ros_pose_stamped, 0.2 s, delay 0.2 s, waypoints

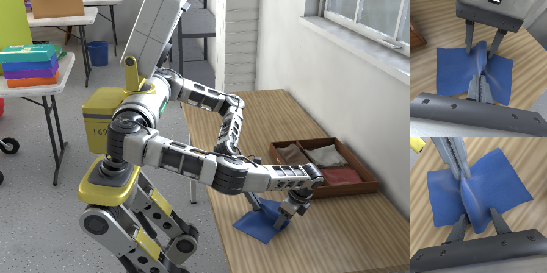R 503 -105 18, -29 17 -94, 50 87 0, 52. L 423 -68 44, 54 -31 -78, -50 -87 0, 3. Base. Camera 364 -1153 866, -9 88 -47, 99 10 0
right_pose: {position: {x: 0.5033, y: -0.1055, z: 0.0183}, orientation: {x: -0.256, y: -0.951, z: -0.046, w: 0.167}}
right_gripper: {position: 0.0517}
left_pose: {position: {x: 0.4227, y: -0.0682, z: 0.0445}, orientation: {x: 0.911, y: -0.245, z: 0.321, w: 0.086}}
left_gripper: {position: 0.0034}
base: {forward: 0.0000, left: 0.0000, turn_left: 0.000}

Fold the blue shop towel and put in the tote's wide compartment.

right_pose: {position: {x: 0.5034, y: -0.1055, z: 0.0183}, orientation: {x: -0.259, y: -0.950, z: -0.045, w: 0.169}}
right_gripper: {position: 0.0417}
left_pose: {position: {x: 0.4228, y: -0.0681, z: 0.0439}, orientation: {x: 0.912, y: -0.245, z: 0.318, w: 0.085}}
left_gripper: {position: 0.0000}
base: {forward: 0.0003, left: 0.0002, turn_left: 0.000}
